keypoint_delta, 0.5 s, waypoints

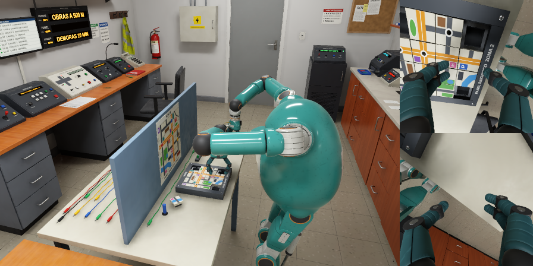R 193 791 1531, -1 100 0, -47 0 88, 68, tips 0 -43 146, 12 42 146, -12 42 147. L 86 838 1284, -1 100 0, 99 1 -15, 63, tips 0 41 145, 12 -40 147, -12 -39 147. Base. Camera 910, -1 43 90, 100 1 0

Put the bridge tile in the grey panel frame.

R500500500502500495498500503t500500500i500500500m500500500 L411493428481500573523499421t500503500i500498500m500497500 B500500500
